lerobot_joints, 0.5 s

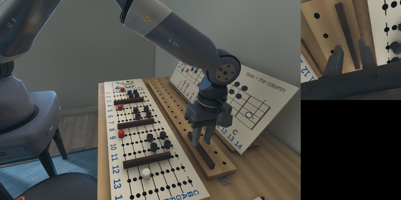R joints 20 62 59 0 60 70, 605 -194 45, -1 0 -100, -100 -1 1, 30. Torso joints 506. Base. Camera 359 -481 383, 25 83 -50, 96 -28 1
{"j1.pos": 19.5, "j2.pos": 61.7, "j3.pos": 59.0, "j4.pos": -0.4, "j5.pos": 59.8, "j6.pos": 70.0, "grip.pos": 27, "t1.pos": 506.3, "forward.pos": 0.0, "left.pos": 0.0, "turn_left.pos": 0.0}

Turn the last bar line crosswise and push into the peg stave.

{"j1.pos": 19.5, "j2.pos": 62.1, "j3.pos": 58.7, "j4.pos": 0.0, "j5.pos": 59.2, "j6.pos": 71.3, "grip.pos": 27, "t1.pos": 506.3, "forward.pos": 0.1, "left.pos": 0.0, "turn_left.pos": 0.0}
